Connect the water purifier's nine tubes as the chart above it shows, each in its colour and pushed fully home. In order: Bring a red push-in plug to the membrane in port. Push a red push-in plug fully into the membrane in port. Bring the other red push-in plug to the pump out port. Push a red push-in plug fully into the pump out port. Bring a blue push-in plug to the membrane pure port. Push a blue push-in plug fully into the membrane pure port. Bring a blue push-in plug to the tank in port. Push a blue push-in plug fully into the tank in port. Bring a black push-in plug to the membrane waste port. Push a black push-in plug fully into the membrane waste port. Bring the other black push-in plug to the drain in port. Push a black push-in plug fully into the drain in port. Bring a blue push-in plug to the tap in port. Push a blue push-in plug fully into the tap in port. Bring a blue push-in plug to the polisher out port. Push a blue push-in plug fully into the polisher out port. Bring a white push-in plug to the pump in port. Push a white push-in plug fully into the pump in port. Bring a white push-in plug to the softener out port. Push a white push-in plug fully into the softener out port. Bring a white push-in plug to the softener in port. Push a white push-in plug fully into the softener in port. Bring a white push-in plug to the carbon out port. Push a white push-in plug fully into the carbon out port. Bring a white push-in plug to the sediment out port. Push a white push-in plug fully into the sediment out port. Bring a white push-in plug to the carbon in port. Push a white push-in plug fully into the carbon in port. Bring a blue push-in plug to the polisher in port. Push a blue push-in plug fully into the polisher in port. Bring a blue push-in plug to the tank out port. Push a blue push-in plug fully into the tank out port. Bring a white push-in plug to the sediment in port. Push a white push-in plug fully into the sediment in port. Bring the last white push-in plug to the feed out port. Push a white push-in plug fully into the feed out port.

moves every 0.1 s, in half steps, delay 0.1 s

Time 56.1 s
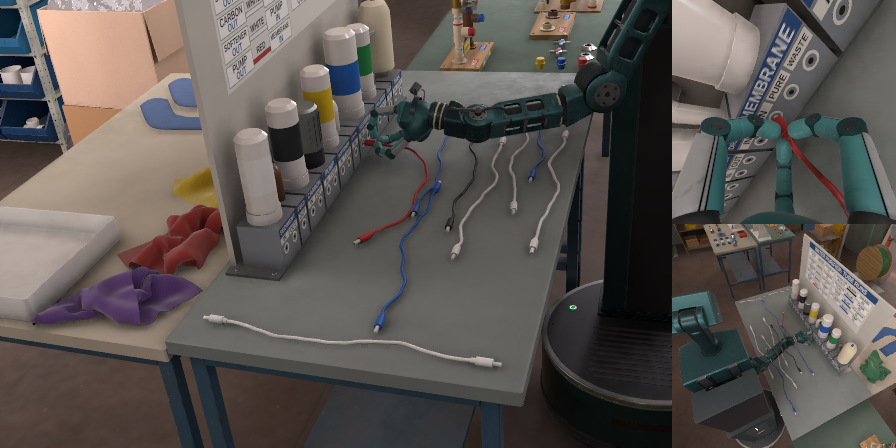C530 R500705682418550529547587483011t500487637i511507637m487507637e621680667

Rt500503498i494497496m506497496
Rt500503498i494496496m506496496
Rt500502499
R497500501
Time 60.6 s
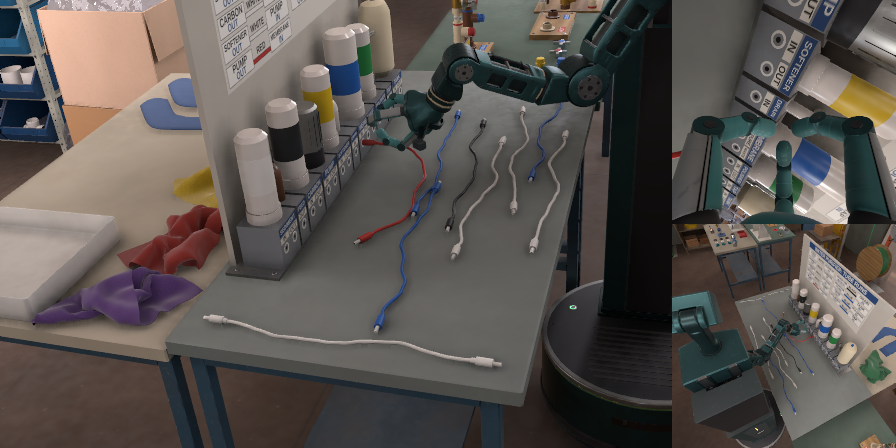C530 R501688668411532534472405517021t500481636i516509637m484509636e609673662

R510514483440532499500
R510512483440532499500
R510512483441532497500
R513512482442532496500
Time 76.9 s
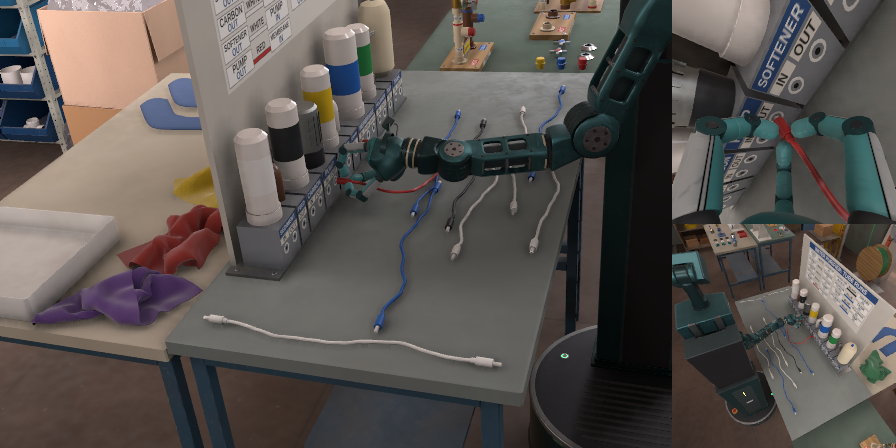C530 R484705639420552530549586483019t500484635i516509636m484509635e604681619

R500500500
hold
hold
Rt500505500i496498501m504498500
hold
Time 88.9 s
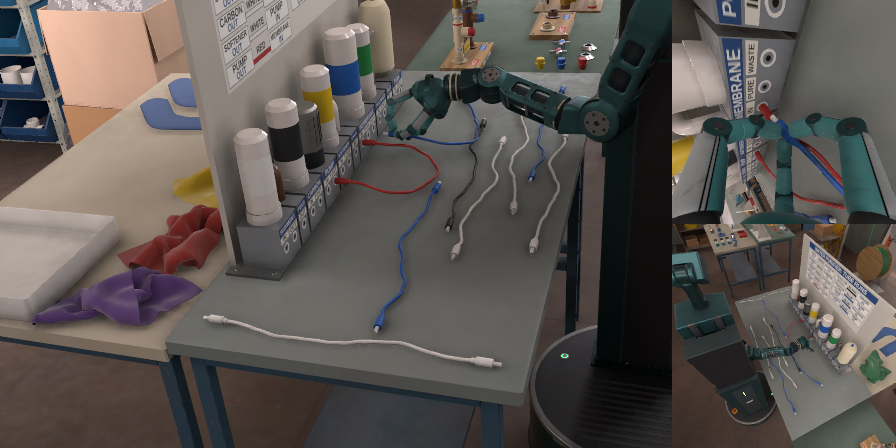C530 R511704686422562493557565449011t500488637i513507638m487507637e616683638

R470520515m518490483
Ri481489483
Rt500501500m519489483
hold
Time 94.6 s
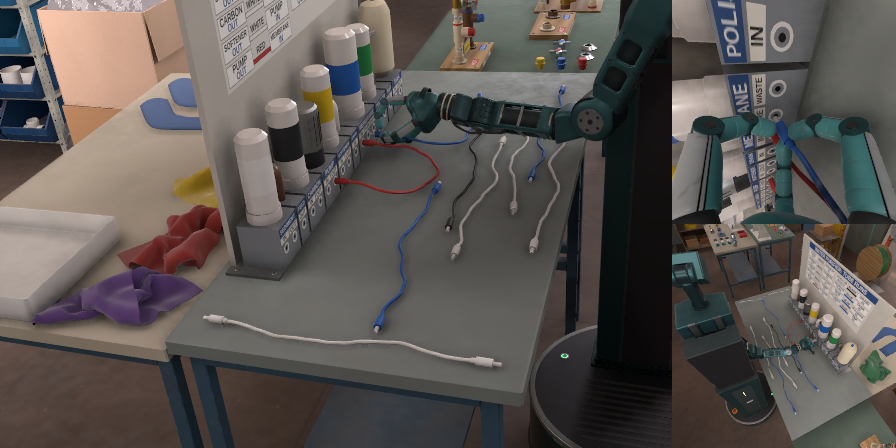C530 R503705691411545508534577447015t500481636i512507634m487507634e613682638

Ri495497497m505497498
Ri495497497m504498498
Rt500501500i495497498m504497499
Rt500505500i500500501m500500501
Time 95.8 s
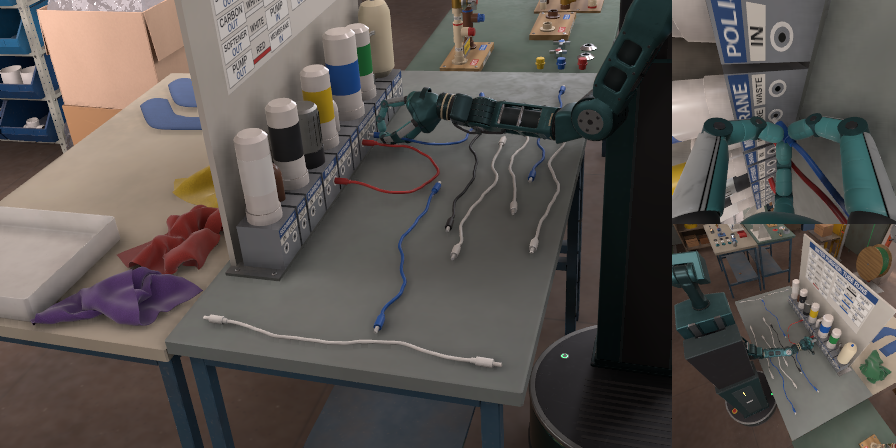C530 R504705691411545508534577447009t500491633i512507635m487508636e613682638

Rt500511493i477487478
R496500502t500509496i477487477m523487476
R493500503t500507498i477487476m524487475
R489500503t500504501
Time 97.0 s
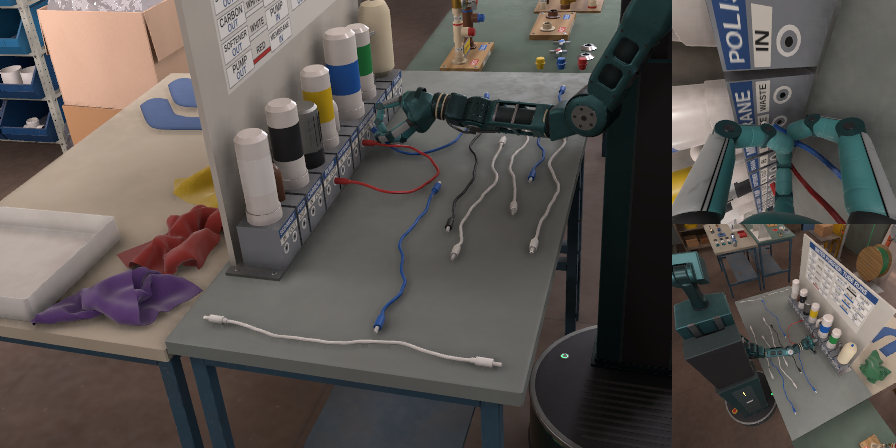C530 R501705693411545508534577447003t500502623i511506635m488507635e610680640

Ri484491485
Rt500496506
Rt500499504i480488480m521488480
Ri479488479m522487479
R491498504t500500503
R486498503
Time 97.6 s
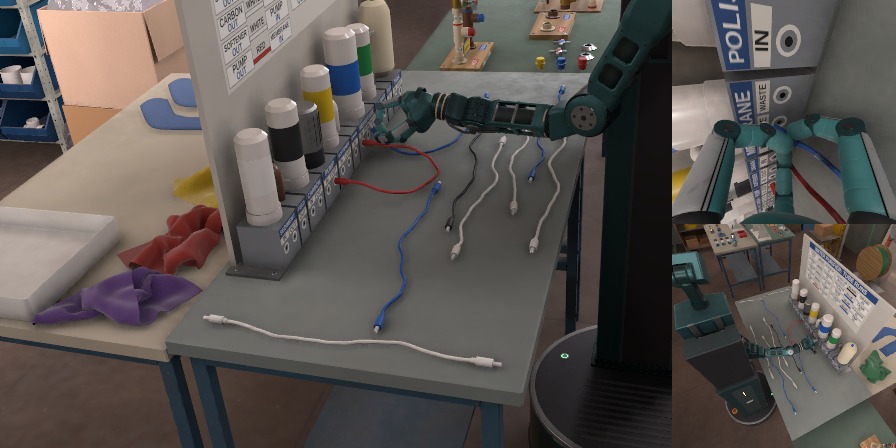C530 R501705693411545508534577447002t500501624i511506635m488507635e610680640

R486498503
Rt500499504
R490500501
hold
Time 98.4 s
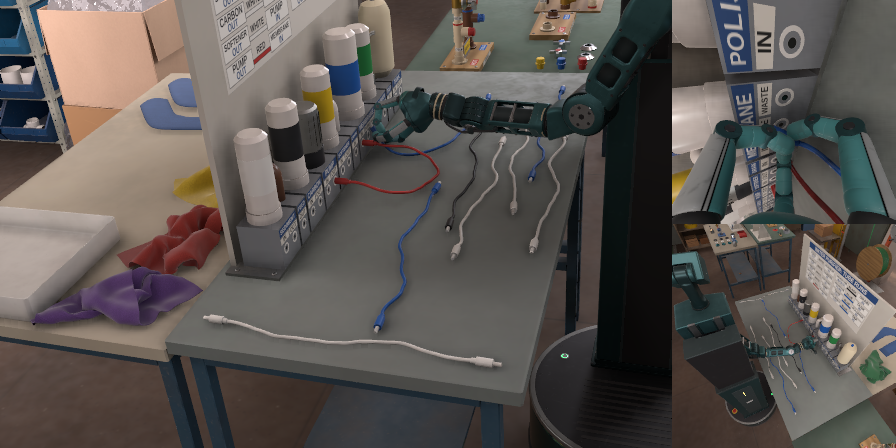C530 R500705693411544508534577447003t500503623i511506635m488507635e609680641

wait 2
R492500502
R489500503
R485500505t500500505i477487478m524486478
R485498505500500500500t500501505i476486478
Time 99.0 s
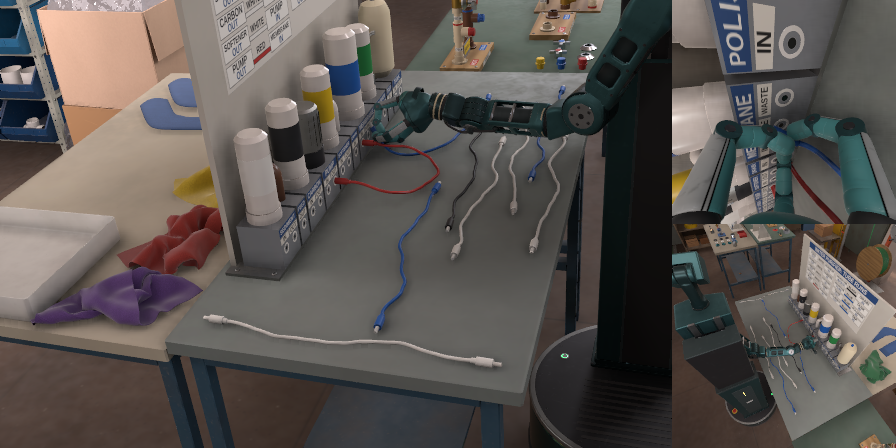C530 R499705693411544508534577447004t500503622i511506635m488507635e608680641

Rm525486478
Rt500501504
Rt500501504i475486477m526485477
Ri475485476m526485476
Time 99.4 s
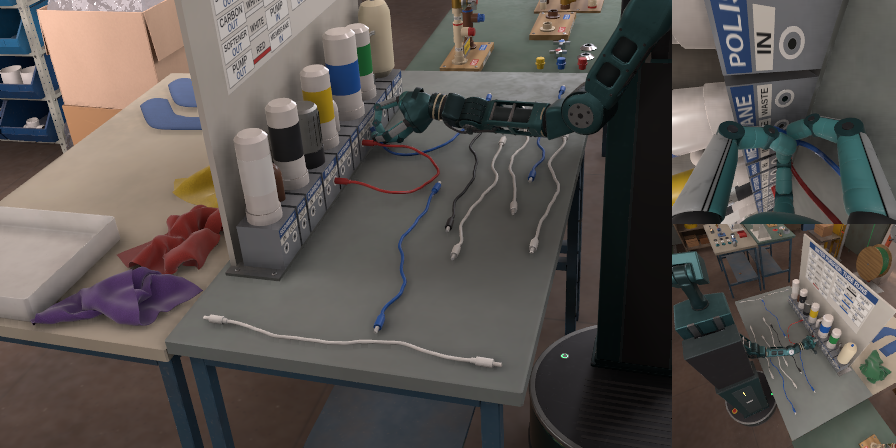C530 R499705693411544508533578446005t500505623i511506636m488507636e608679641

hold
Rt500501503i474485475m527484475
hold
hold
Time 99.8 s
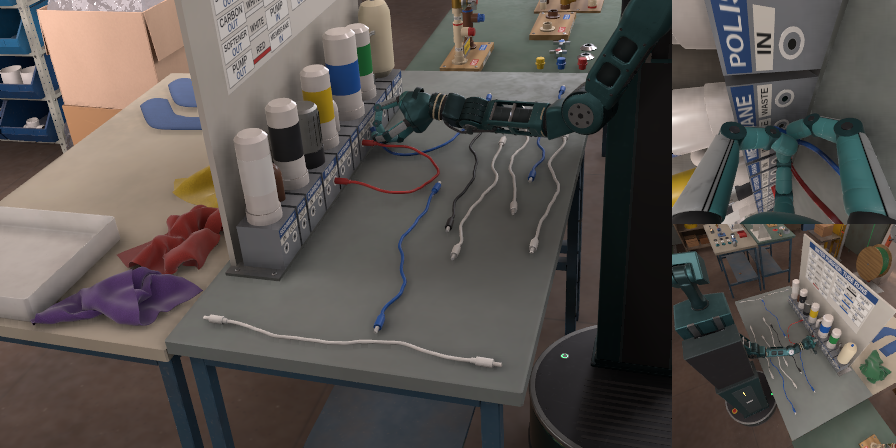C530 R499705693411544508533578446006t500507624i511506637m488507637e608679641

R500500500502500497500
R512500495503498495500
R516502496505494487500t500499502
R519502500511490481500i474485474
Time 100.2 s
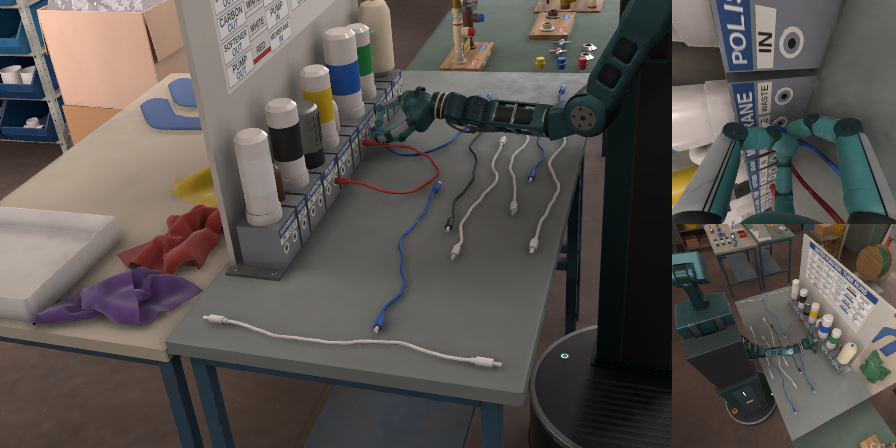C530 R501705693412546508536577448006t500508624i511506637m488507637e610680640

R520502502514490476500
R521504503516490472500
R520506505516488472500
R520510505517488471500
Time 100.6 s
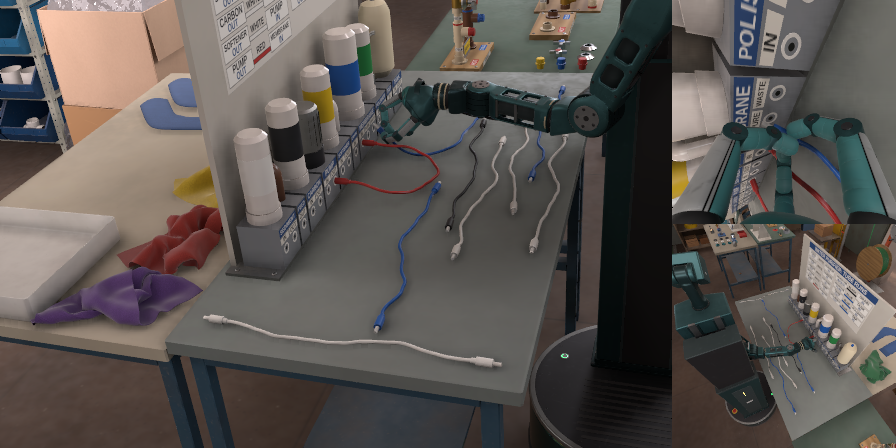C530 R505706693421560507553575460006t500507624i511506637m488507637e611681640

R522512506517488471500
R525514505517488471500
R523518504517488471500
R521522503515488474500
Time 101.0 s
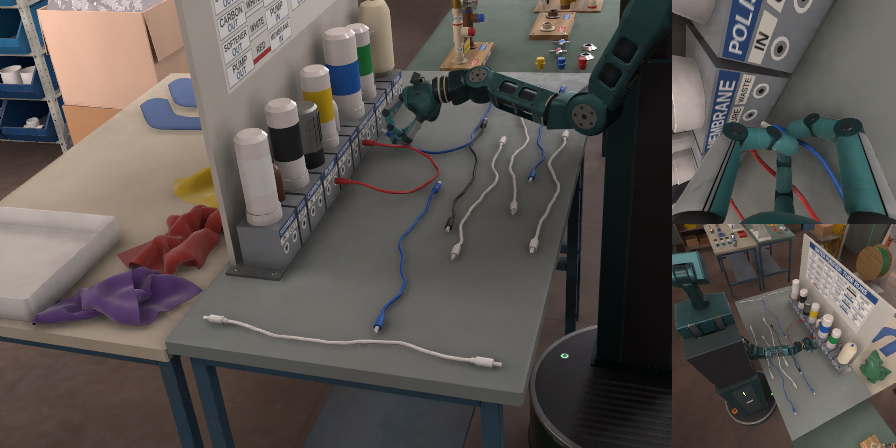C530 R510709694434575509571566474006t500507624i511506637m488507637e611680641

R515524502511490481500t500501501i472484473m528484473
R511526502507494488500
R507520500504498493500
Rt500501501m529483472
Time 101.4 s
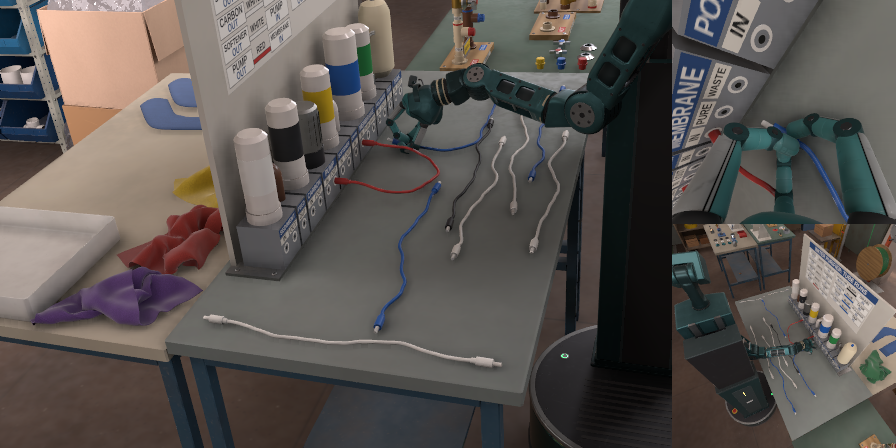C530 R513714695443581512580558483007t500509624i511506638m488507638e611680642

Ri472484472
hold
Rt500501501i471483472
R500500500
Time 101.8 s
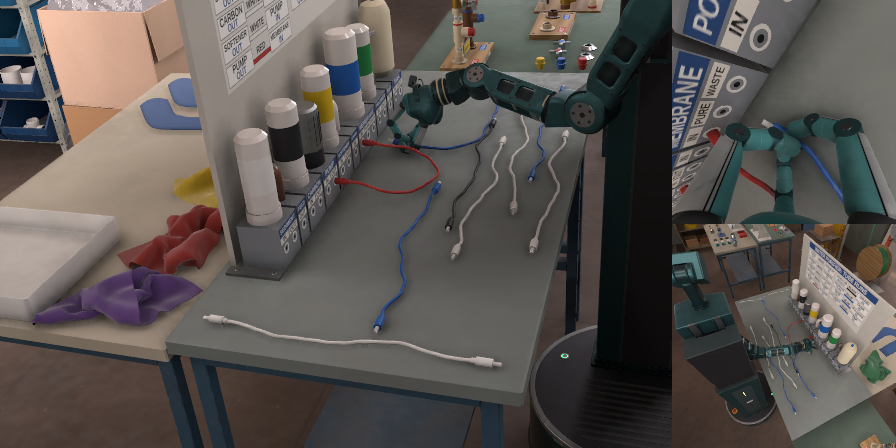C530 R514714695444582512580557483007t500510624i511506638m488507638e610680642

hold
Rt500501501i471483471m530483471
hold
R500500500500500500500
hold
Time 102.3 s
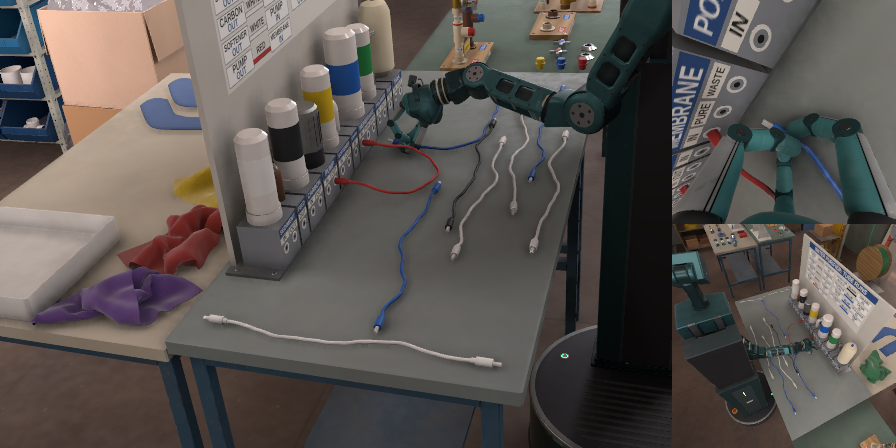C530 R514714695444582512580557483008t500511625i511506638m488507638e610680642

hold
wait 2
Rt500498502i473484474m528484474
Rt500487507i484491486m517490486
Rt500479510i498499495m503498495
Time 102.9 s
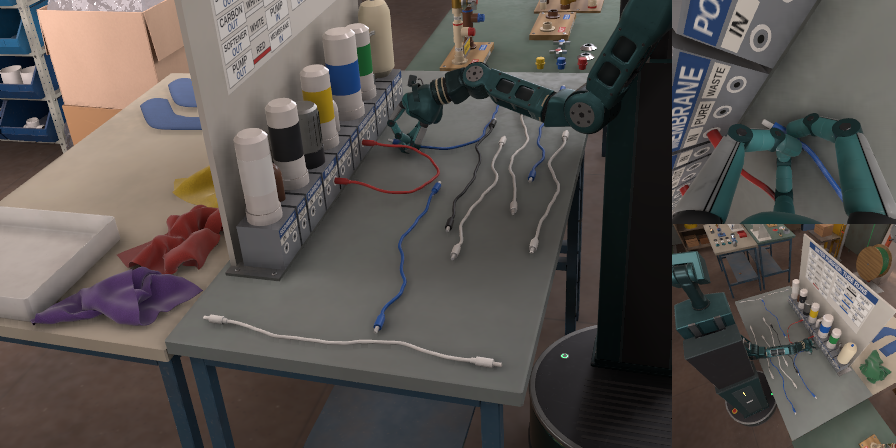C530 R514714695444582512581557483008t500511625i511506639m488507639e610680642

Rt500475511i504502497m497502497
Rt500476510i504502497
Rt500481507m497501498
Rt500493502m498501499
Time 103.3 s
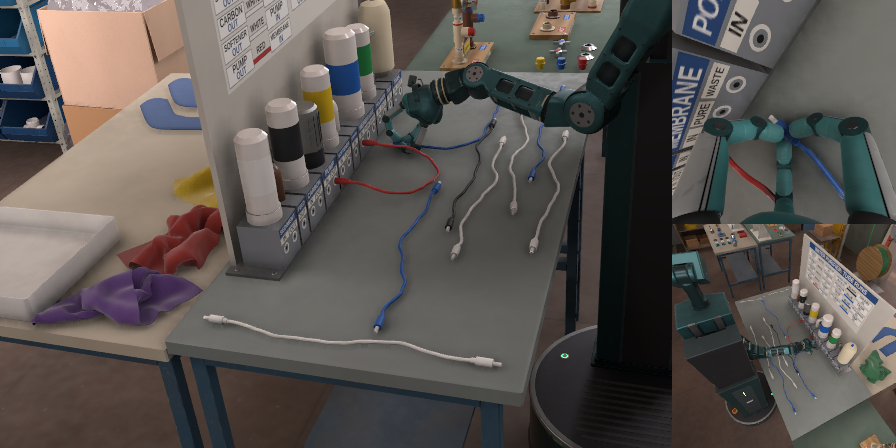C530 R514714695444582512581557483014t500487636i514508637m486508636e610680642

Rt500501499m499500500
Rt500505498
Ri499500500m501500501
Rt500502500
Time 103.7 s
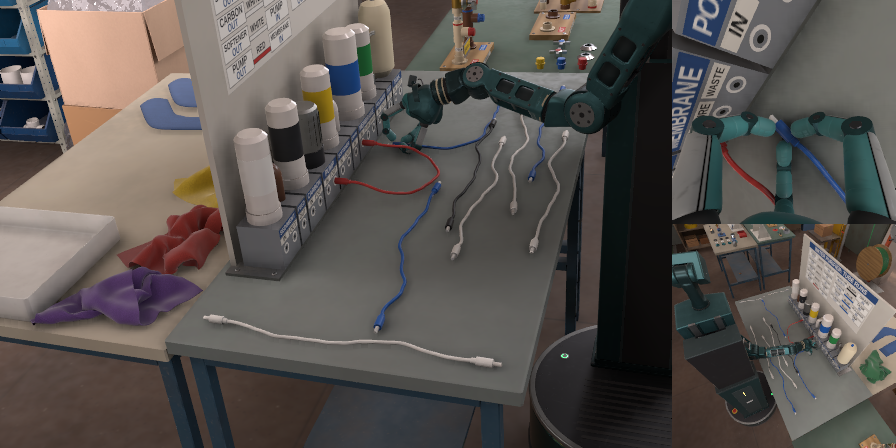C530 R514714695444582512580557483020t500481637i515509636m484509636e610680642

hold
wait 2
R500506500
R498512499
hold
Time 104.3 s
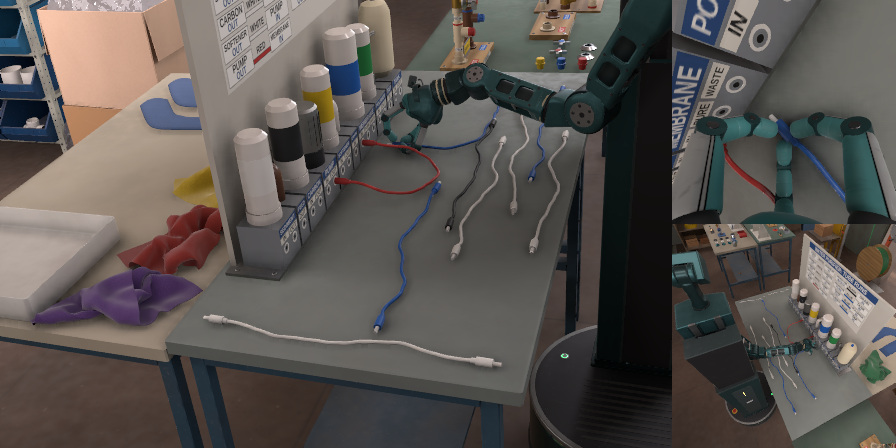C530 R514714695444582512580557483017t500483637i515508636m485509636e610680642

R500512500
R500512500500500500500
Ri500500501
hold
Rt500503500i498499501m502499500
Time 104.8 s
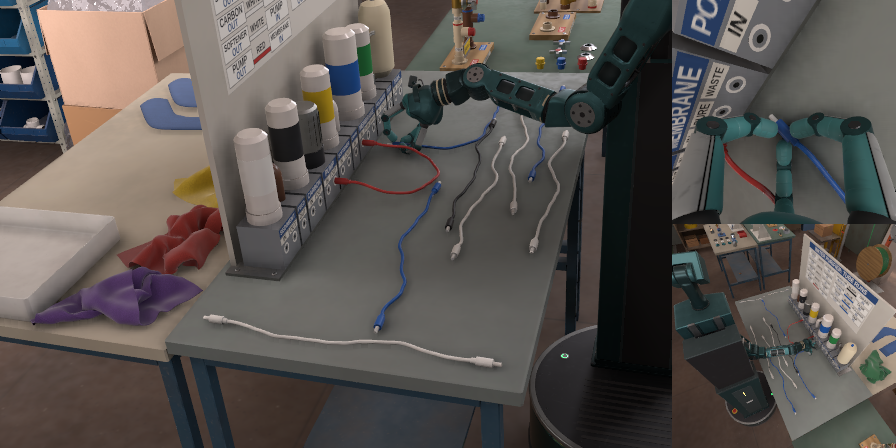C530 R514714695444582512580558483017t500483637i514508636m485508636e610680642

Rt500505499i496498500m504498500
Rt500502500i499499500m502499500
Rt500504497i493496495m507496496
Rt500509493i486492489m514492489
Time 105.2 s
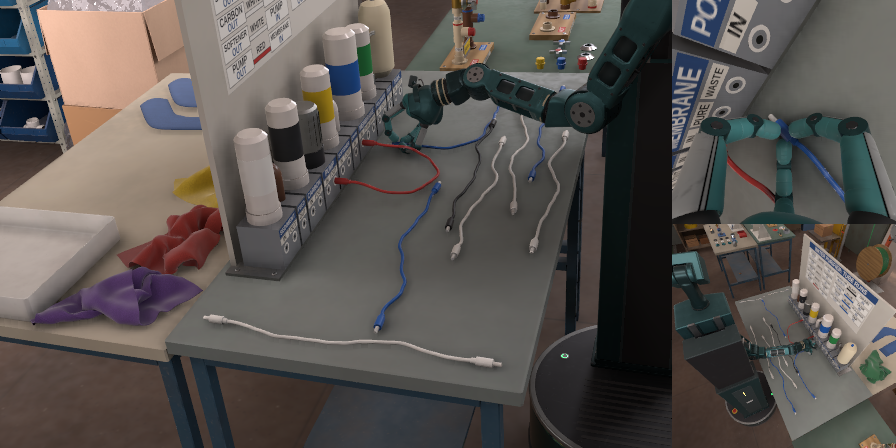C530 R514714695444582512580558483013t500487636i513508637m486508637e610680642

Rt500514490i480489483m520489483
hold
Rt500506498
R499508497t500500503i482489486m518490486
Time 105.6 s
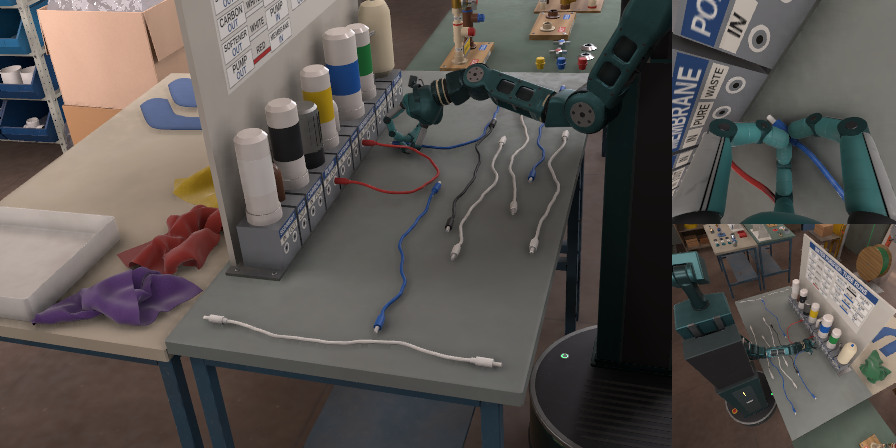C530 R514714695444582512580558483004t500498627i513507636m487508636e610680642

R499494497t500497505i484491488m516491489
R502476497t500495507i487493492m513493492
R504462498t500494507i489494493m511494494
R509464496t500493507i491495495m509495495
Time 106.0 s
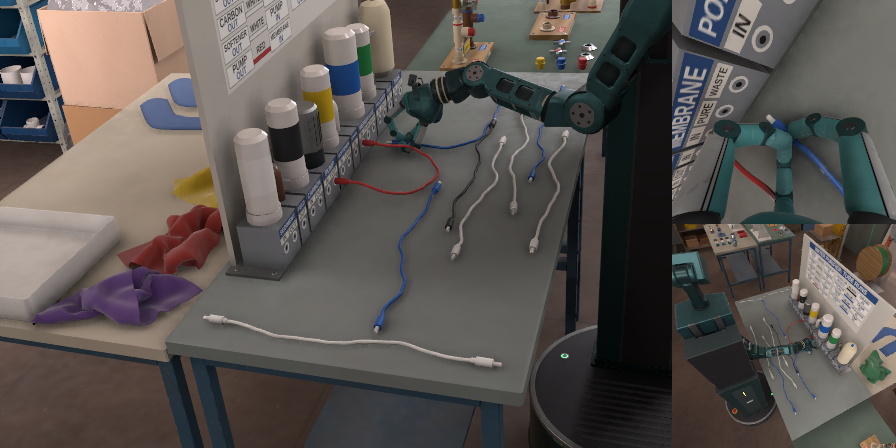C530 R514712695444582512580557483003t500500627i512507638m487507637e610680642

R508478498t500493506i493496495m507496495
R503492499t500494505i493496495m506496495
Ri494497496m505497496
Ri495497497m504497497
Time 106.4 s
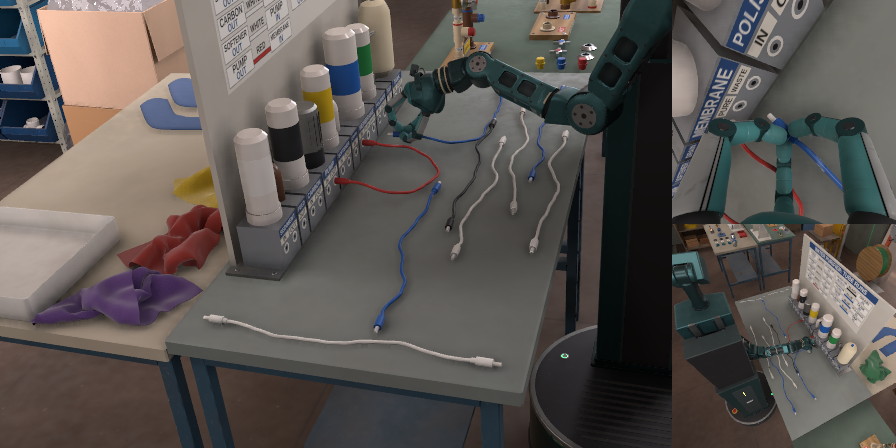C530 R515707694444582512580557483007t500493633i513507639m487507639e611680642

Rt500498502i496497497m504498497
Ri497498497
Rm503498497
Rt500499501m503498498
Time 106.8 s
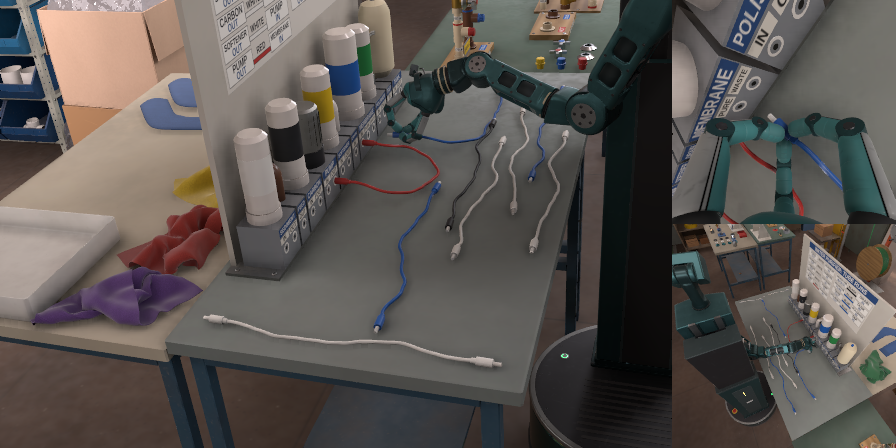C530 R515707694444582512580557483009t500491635i513507639m487508639e611680642

hold
R502490497498500503500t500499501
R505470491496504511500
R507460484490510517500
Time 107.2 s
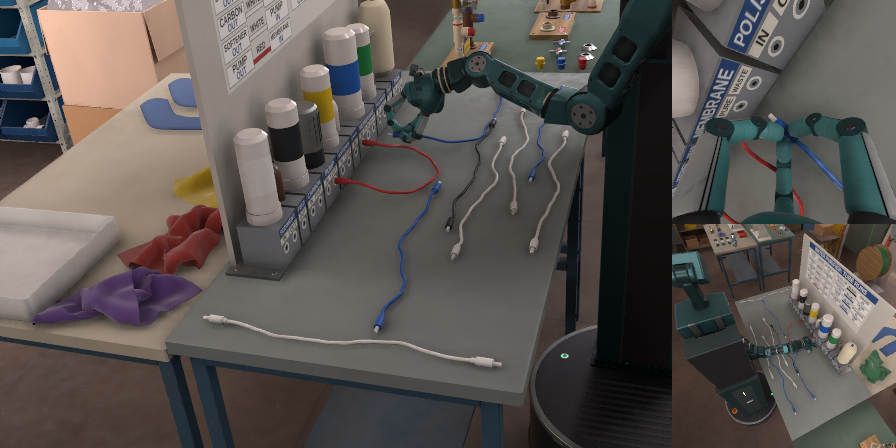C530 R515707694443581511580558483010t500490635i513507638m487508638e611680642

R507464476480514523500
R505474475470514524500
R502492480462512521500
R493510489459510518500
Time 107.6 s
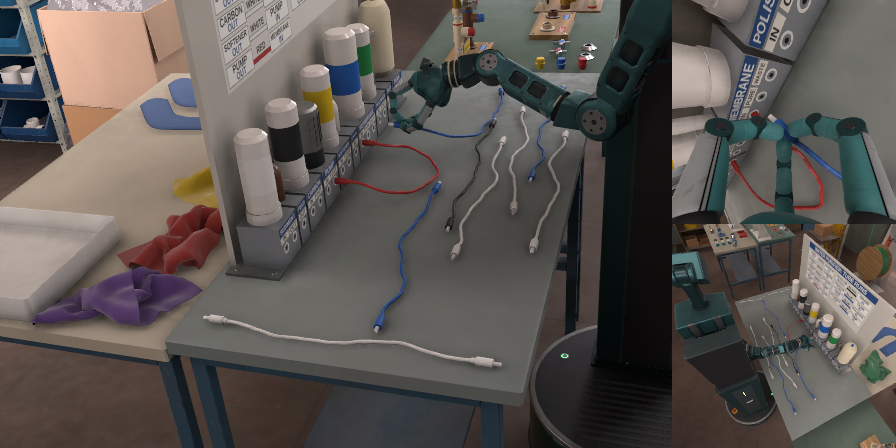C530 R516699689432573506568566468010t500490636i513507638m487508638e616683638

R476530497461506514500
R462536505471504510500
R458532512485504505500
R465520512495502501500
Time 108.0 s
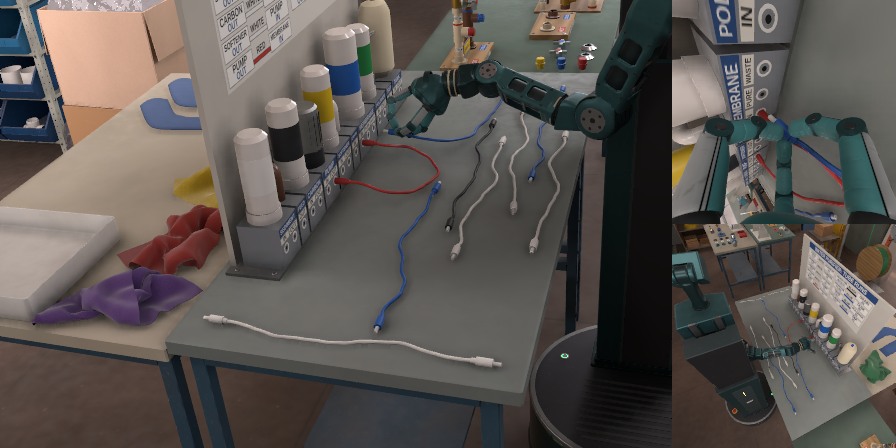C530 R511704688425565491559561447010t500490636i513507638m487508638e614682640

hold
R497502501
hold
hold
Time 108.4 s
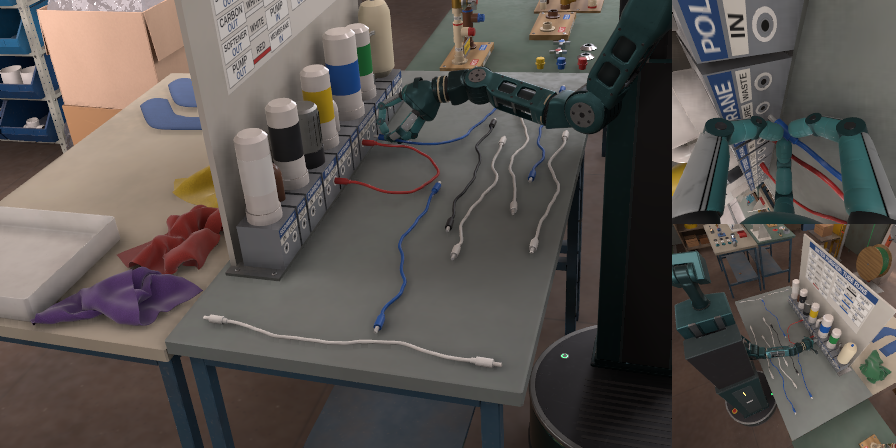C530 R507706690424564490558560445010t500490636i513507638m487508638e611680642

R490498506499502497500
R482496510
R483496509499500497500
R492500505
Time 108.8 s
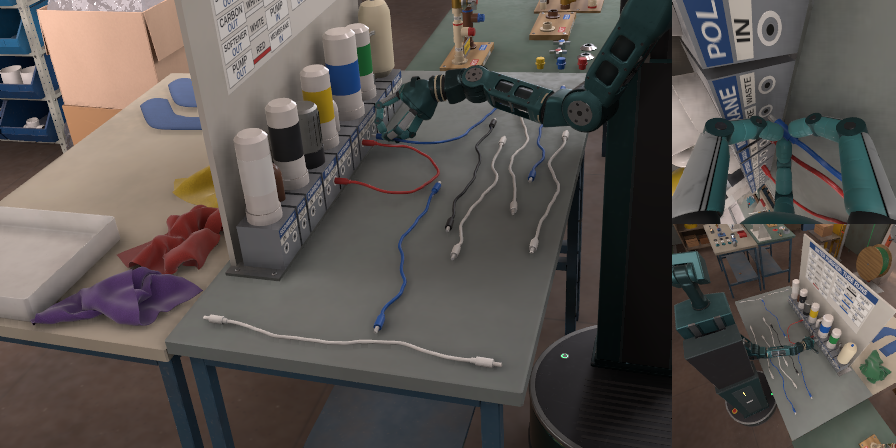C530 R505706691425565490558559444010t500490636i513507638m487508638e609679644

R496500502
R496500502
R495500501
R495500501
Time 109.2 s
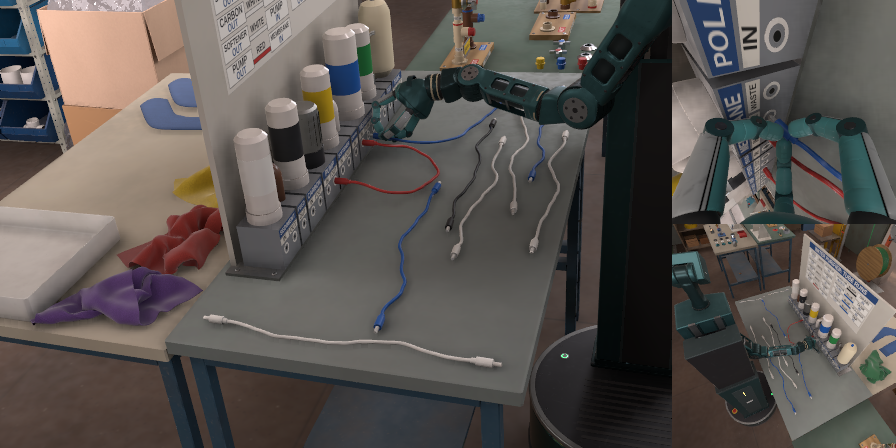C530 R503706691425566490559559444010t500490636i513507638m487508638e607678645

hold
hold
hold
R497498501503506507500
